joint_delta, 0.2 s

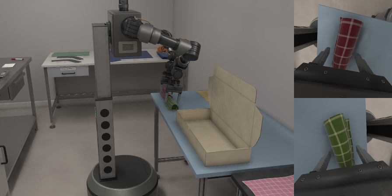R joints 71 9 -118 94 -60 -13 87, 367 -86 38, -15 1 -99, -99 4 15, 80. L joints 69 13 -115 93 -64 -13 78, 383 116 38, -15 1 -99, 99 -3 -15, 80. Torso joints 890. Base. Camera -221 -1989 776, 20 92 -34, 98 -21 -1

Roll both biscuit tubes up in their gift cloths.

R494493510423491615440497 L501478500412484618446497 B500500500
